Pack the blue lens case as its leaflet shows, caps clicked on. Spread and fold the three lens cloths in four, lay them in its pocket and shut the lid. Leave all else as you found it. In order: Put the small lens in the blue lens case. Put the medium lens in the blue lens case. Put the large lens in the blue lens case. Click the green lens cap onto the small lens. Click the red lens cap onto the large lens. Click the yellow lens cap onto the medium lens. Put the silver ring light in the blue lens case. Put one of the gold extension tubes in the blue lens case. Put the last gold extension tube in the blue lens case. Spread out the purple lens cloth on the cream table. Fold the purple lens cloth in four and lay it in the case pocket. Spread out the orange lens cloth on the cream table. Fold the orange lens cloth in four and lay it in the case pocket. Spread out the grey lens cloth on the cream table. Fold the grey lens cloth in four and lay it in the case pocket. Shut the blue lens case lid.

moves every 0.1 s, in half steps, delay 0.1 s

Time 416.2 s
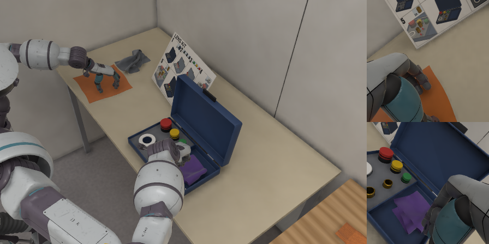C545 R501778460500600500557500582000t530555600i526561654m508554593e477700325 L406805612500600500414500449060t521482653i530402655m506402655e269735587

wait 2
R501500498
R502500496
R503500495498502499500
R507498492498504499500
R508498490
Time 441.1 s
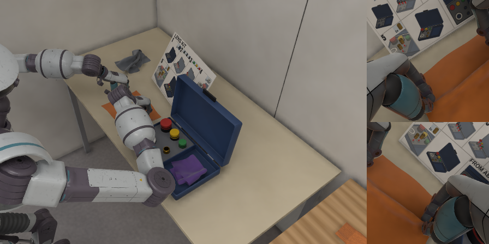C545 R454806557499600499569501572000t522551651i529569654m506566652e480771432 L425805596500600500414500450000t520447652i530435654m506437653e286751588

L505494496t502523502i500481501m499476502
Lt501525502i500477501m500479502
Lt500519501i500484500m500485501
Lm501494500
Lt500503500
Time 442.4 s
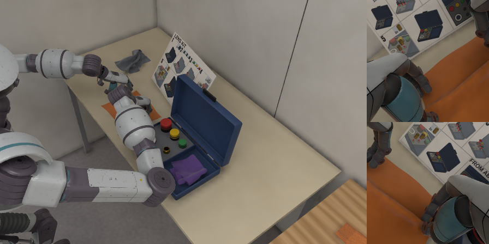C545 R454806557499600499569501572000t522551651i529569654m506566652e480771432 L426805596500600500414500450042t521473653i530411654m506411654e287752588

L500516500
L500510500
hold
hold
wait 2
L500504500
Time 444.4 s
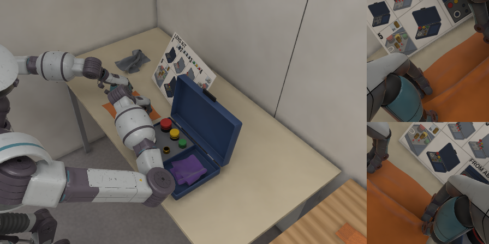C545 R454806557499600499569501572000t522551651i529569654m506566652e480771432 L426808595500600500414500450034t521470653i530416655m506414654e287753587

Lt500498500i500502500m499500500
Lt501486496i500510497m500504498
Lt502475493i500517495m500508497
hold
Lt501489497i500506498m500504499
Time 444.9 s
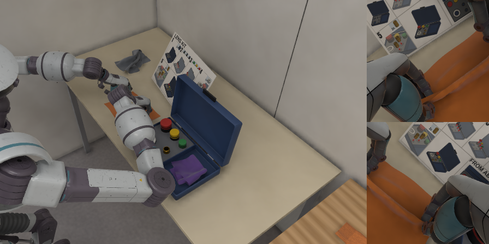C545 R454806557499600499569501572000t522551651i529569654m506566652e480771432 L426809595500600500414500450011t522456651i530428652m506421653e287753587

Lt500499500i500502500m500501501
Lt500502501i500500501m500499501
Lt500497500i500503500m500501501
Lt501491497i500507498m500504499
Lt501490497i500508498
Lt501489496m500504499
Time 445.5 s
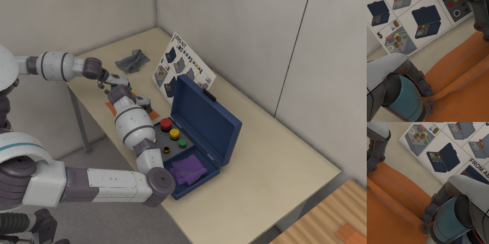C545 R454806557499600499569501572000t522551651i529569654m506566652e480771432 L426809596500600500414500450000t522450650i530432652m506427652e287753587

Li499509497
Lt501488496m500503500
Li499509497
Li500510497
Lt502487496
Li500511496m500502499
hold
R500498500 L500502500t502486495i499511496m500503499
R500492500 L500496500
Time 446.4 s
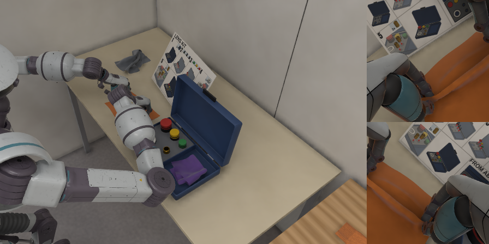C545 R454806557499600499569501572000t522551651i529569654m506566652e480771432 L426809596500600500414500450000t522450651i530432653m506431652e287753587

R500484500 L500486500
R500476500 L500476500i500512496
R500470500 L500468500
R500466500 L501464498
R500466500 L501462498i499512495
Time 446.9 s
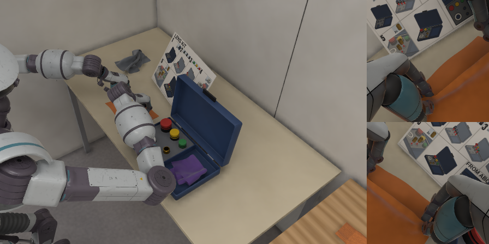C545 R454801557499600499569501572000t522551651i529569654m506566652e481769433 L426804595500600500414500450000t522450651i530432654m506432652e287752588

R500464500 L500464500t502485495
R500464500e509480509 L500464500
R500464500e509478509 L500462500
R498466499e507482508 L500462500i499513495m501503500
R495466497 L498462499
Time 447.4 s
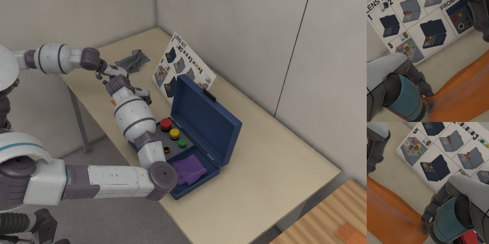C545 R454792557499600500569501572000t522551651i529569654m506566652e482765435 L426795595500600500414500450000t521449651i530432654m506432652e287749589

R496464495 L496464495
R494464494 L494464494i500514495
R492468493 L492466493
R490470492 L490466492t502485495
R490470490 L490466490t502484494m500503498e491480504
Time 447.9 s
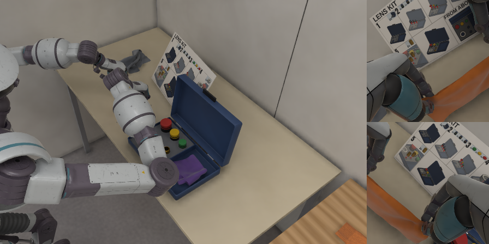C545 R453782556499600500569501572000t522551651i529569654m506566652e483761437 L424784594500600500414500450000t521450651i530432654m506433653e287745590

R486472488 L486470488
R484476484 L483474486i499514495
R478480481 L480478482
R478482481e504490502 L477482483
R481486485 L480486482
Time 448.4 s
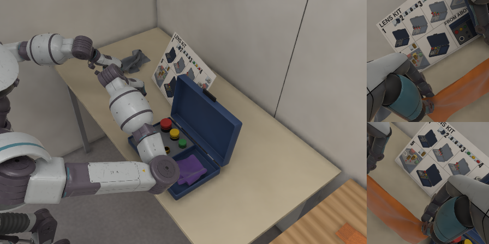C545 R448775552499600500569501572000t522551651i529569654m506566652e484759438 L420777591500600500414500450000t521450652i530432655m506433652e283741590

R486490488 L484490487m500503499
R489496492 L490494490
R494498494 L494496494
Li499514494
Lt502483494
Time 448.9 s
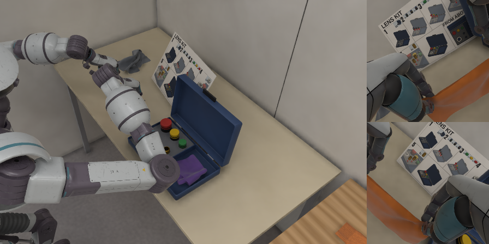C545 R445773549499600500569501572000t522551651i529569654m506566652e484758438 L416774587500600500414500450000t521450652i530432655m506433653e280739590

R500500500
hold
Lm500504499
Li500515494
hold
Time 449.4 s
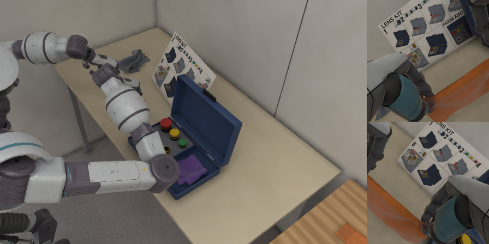C545 R445772549499600499569501572000t522551651i529569654m506566652e484758438 L416774587500600500414500450000t521449652i529432655m506433653e280739590

hold
hold
Li499515494
hold
hold
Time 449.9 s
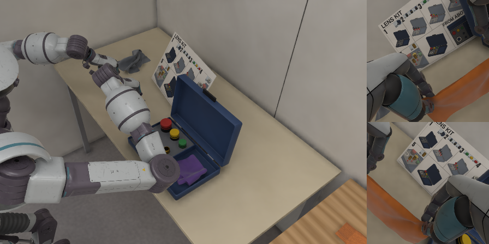C545 R445773549499600499569501572000t522551651i529569654m506566652e484758438 L416774587500600500414500450000t521449652i530432655m506433653e280739590

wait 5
R496502495 L495502497
R490502492 L490504492
R484504487 L486504488
R481506485 L481504485
R480510482 L477508483
R480512482 L478510481
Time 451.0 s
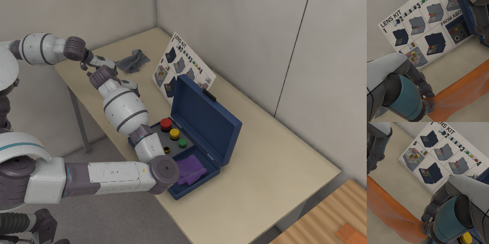C545 R442774546499600500569501572000t522551651i529569654m506566652e484760438 L413775585500600500414500450000t521449652i530432655m506433653e277738589

R484516484 L480512482
R488520489 L481516485
R496524498e499506493 L488520489
R504526505 L496524495
R514524512 L503526504
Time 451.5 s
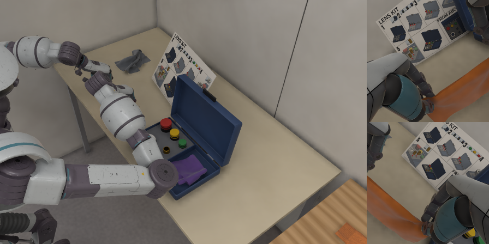C545 R438778543499600500569501572000t522551651i529569654m506566652e483763436 L408779581500600500414500450000t521449652i530432655m506433653e271737588

R518522517 L509524509
R520520518 L516522513
R520520518 L519522515
R522520519 L521520516
R522520519 L520520518
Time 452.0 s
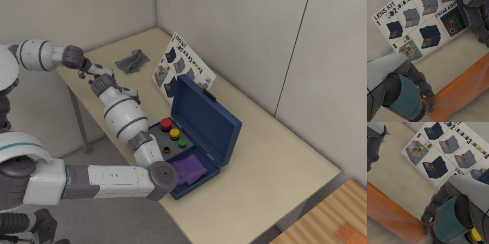C545 R442784547499600499569501572000t522551651i529569654m506566652e483764435 L411785583500600500414500450000t521449652i530432655m506433653e274740588

R522520519 L520520518
R522518519e503498499 L520520518e518508505
R522518519e503498499 L520518518
R523520517e501500498 L522516519
R522520519 L522516519
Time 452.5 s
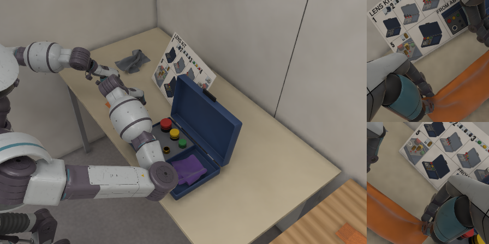C545 R449790552499600499569502572000t522551651i529569654m506566652e483765435 L417790588500600500414500450000t521449652i530432655m506433653e279743588

R523518520 L520518518
R521518520 L520518518
R522520519 L520518518
R522520519 L522518519
R522518519 L523518517
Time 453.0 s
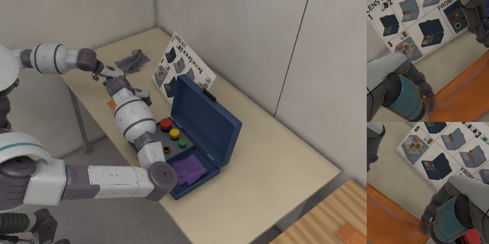C545 R454794557499600499569502572000t522551651i529569654m506566652e482766435 L422795592500600500414500450000t521449652i530432655m506433653e284747589

R522518519 L523518517
R523518517 L520518518
R524518518 L520516518
R523516520e500496504 L522514519
R523516520e499494506 L523514520
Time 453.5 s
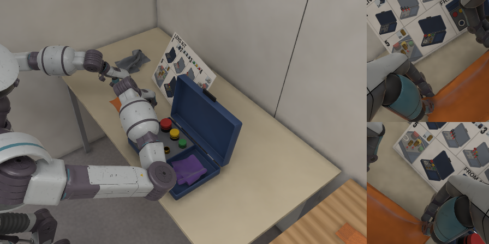C545 R460799562499600499569502572000t522551651i529569654m506566652e481767436 L428799597500600500413500450000t521449652i530432655m506433653e290751589

R523516520e499498506 L523514520
R523518520 L522514519
R522516519 L522514519
R518512517 L520510518
R515510515 L516508516
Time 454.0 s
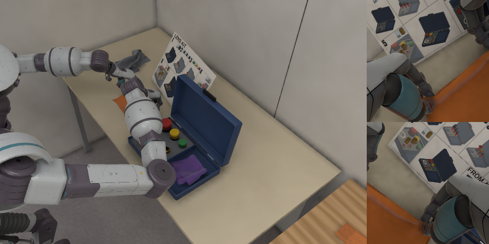C545 R466804567499600499569502572000t522551651i529569654m506566652e480766439 L434803602500600500413500450000t521449652i530432655m506433653e296754589

R512508511 L512506511
R510506508 L508504507
hold
L502500501
hold
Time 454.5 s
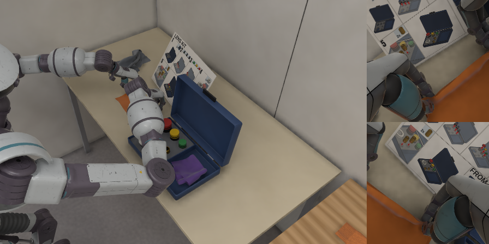C545 R470807570499600499569501572000t522551651i529569654m506566652e480766440 L437805605500600500414500450000t521449652i530432655m506433653e299756589

hold
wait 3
Rt502513495i500490496m500500499 Lt502486495i499512495m500502499
Rt501500499i500501499m500508501 Lt501500498i499500498m500493500
Rt500484501i500513500m500517502 Lt500515501i500487500m500484501
Rt500479502i500517501m500518502 Lt500521502i500482500m500483501
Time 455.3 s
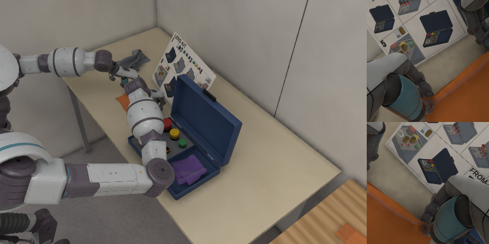C545 R470806570499600499569501572000t522551651i530570654m506568652e480767440 L438805605500600500414500450000t521449651i530431654m506432653e299756589

Rt499480502 Lt500520502m500487501
Rt500490501 Lt500510500
Rt500497500 Lt500503500i500498500m500498500
hold
hold
hold
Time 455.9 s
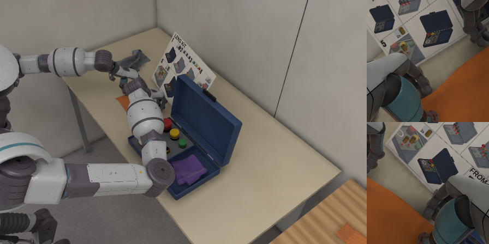C545 R470806570499600499569501572036t522530653i530586655m506586654e480766440 L438805605500600500414500450037t521470653i530414654m506414654e299756589

hold
hold
hold
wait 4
R500490500t500496500i500503500m500504500 L500490500t500504500i500497500m500496500
R498478499t500493500i500507500m500507500 L502478501t500507500i500493500m500493500
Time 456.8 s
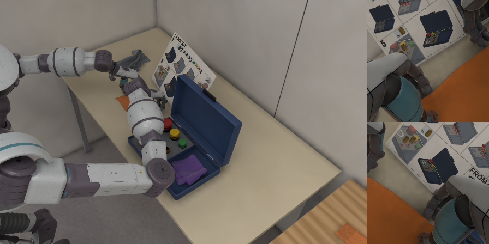C545 R470806570499600499569501572036t522530653i530586655m506586654e480766440 L438805605500600500414500450037t521470653i530414654m506414654e299756589

R497470496500496500500t500490500i500509500m500510500 L503470504500504500500t500510500i500490500m500490500
R492472493500492500500t500489500i500511500m500511500 L502472501500508500500t500511500i500489500m500490500
R489478492500488500500e513484489 L502480501500512500500e499482506
R485486490500482500500 L504486502500518500500
R486490488500478500500 L505490503500522500500
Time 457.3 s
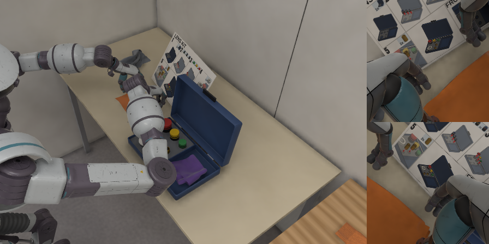C545 R469800569499600500566501575059t521519653i530598655m506598655e482764439 L438799606500600500412500453060t521482653i530402654m505402654e299753590

R484494487499478502500 L504494502500522500500
R484492487499478502500 L504494502500522500500
R483492489500478500500 L504494502498524499500
R483492489500478500500 L504494502498524499500
R484494487499478502500 L504494502500522500500
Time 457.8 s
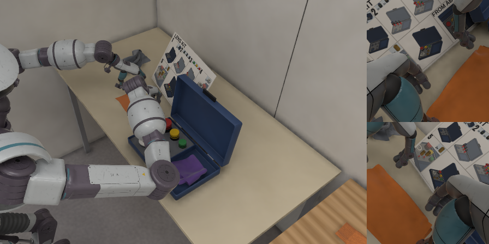C545 R464798566500600499550501587064t521516653i530600655m506600654e484762434 L439797606500600501404500472064t521484653i530400654m505400654e299750591

R484492487501478503500 L504494502500522500500
R484492487502478501500 L504494502499522502500
R484494487500478500500e511488483 L504494502499522502500
R484494487499478502500 L504492502498522499500
R485492490499478502500 L504494502498522499500
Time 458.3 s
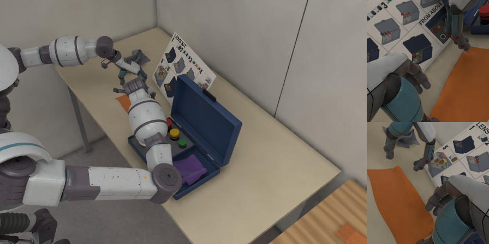C545 R460796562501600500529500596064t521516653i530600655m506600654e487760429 L440795607500600500400500496064t521484653i530400654m505400654e302750591

R485492490500478500500 L504494502500522500500
R483492489500478500500 L504494502500522500500
R484492487499478502500 L504494502499522502500
R485494494501478503500 L504496500499524502500
R487498500502478501500 L505496498500524500500
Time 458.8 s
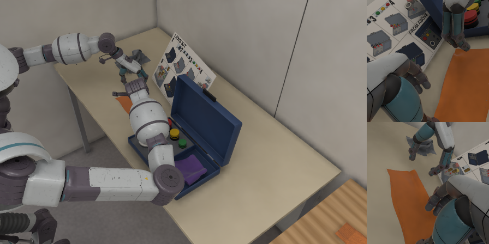C545 R455793559501600500509500600064t521516653i530600655m506600654e489758426 L441793607500600500401500517064t521484653i530400654m505400654e305750592

R487502507500478500500 L507498495500522500500e520496502
R487502511500476500500 L508500489499522502500
R487502511500476500500 L511504488499522502500
R489504512500478500500 L509506487497522501500
R489502512500478500500 L511502488497522501500
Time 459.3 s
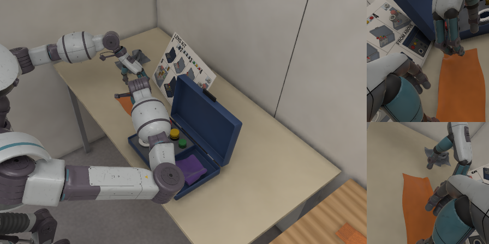C545 R452794561501600501487500599064t521516653i530600655m506600654e489757428 L443793605500600500407500538064t521484653i530400654m505400654e312750592

R489504512500478500500 L510502485499522502500
R489502512500478500500 L510502485499522502500
R488502514500478500500e499492518 L512502486499522502500
R488502514500478500500e499492518 L511504488499522502500
R489504512500478500500e496496516 L509504487497522501500
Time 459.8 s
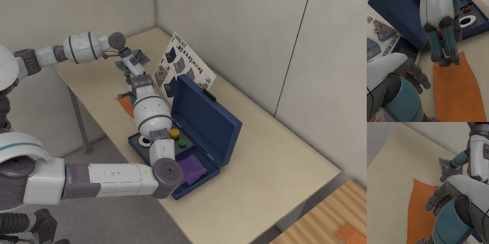C545 R449794565502600501467500594064t521516653i530600655m506600654e488756432 L446794601499600499417500556064t521484653i530400654m505400654e319751591

R489502512501478498500 L510502485497522501500
R489502512501478498500 L512502486500522500500
R487504511500478500500 L512504486499524502500
R488504514500480500500 L510504485499522502500
R484508521500484500500 L516508479499518502500
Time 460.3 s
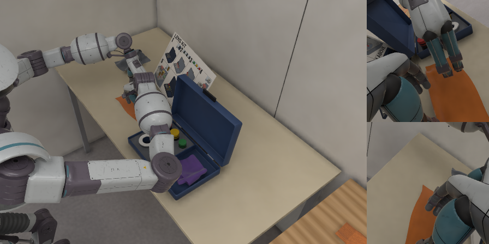C545 R445795568502600502448500585064t521516653i530600655m506600654e486755438 L448795597498600498432501573064t521484653i530400654m505400654e328752590

R481514526500488500500 L519514474499514502500
R480518528500492500500 L520518472e521504495
R480518528 L518520471500502500500
R482516524 L516516475
R488510518 L512510482
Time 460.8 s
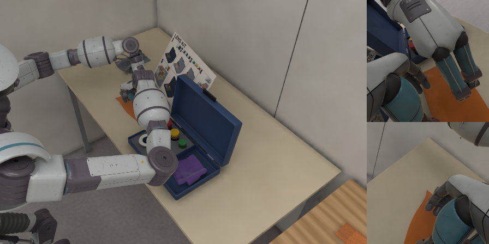C545 R441799575502600502439500580064t521516653i530600655m506600654e482756446 L453799591497600497440500580064t521484653i530400654m505400654e335753589

R495506509 L508504490
L502502496
hold
hold
hold
R502514501 L500514500
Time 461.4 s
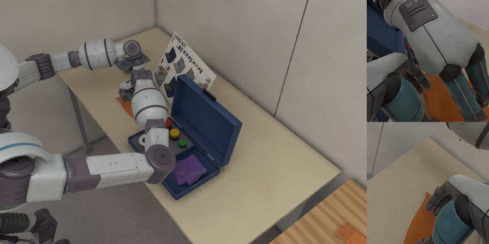C545 R439800577502600502439500580064t521516653i530600655m506600654e481757448 L455800588497600497440500580064t521484653i530400654m505400654e336755588

R504528500e497508496 L500528500
R506536501e497510496 L500534500
R507530504e496508498 L499530502
R504520502 L498518499
hold
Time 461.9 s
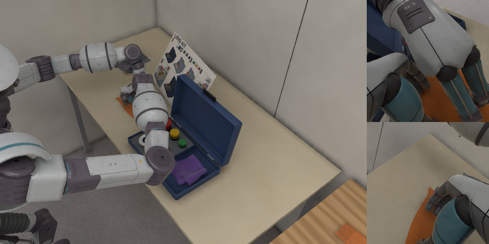C545 R440806577502600502439500580064t521516653i530600655m506600654e480759448 L455806588497600497439501580064t521484653i530400654m505400654e336757587

L500500500
hold
R500500500 L500502500
R500502500 L500504500
R500506500 L500508500
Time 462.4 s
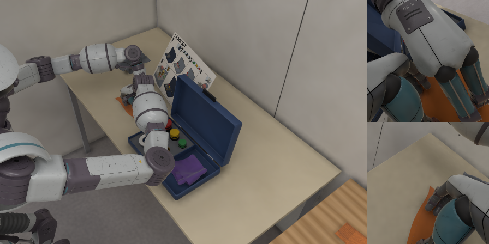C545 R440808577502600502440500580064t521516653i530600655m506600654e480760448 L455807588497600497440501580064t521484653i530400654m505400654e336757587

R500508500 L500508500
R500508500 L498510499
R500508500 L498512499
R499508502 L500514500
R501510503 L500512500m501499501
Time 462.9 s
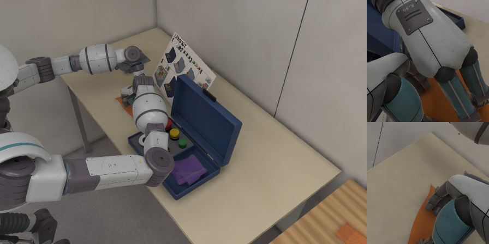C545 R440809577502600502440500580064t521516653i530600655m506600654e479760447 L455808588498600497440501580064t521485653i530400654m505400654e335758587

R502510501500500500500
L499512502t501499500
Lm500498501
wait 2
Lt501498501m500498502
R502510501500500500500
Rt500500501 Lm500497502
L500512500
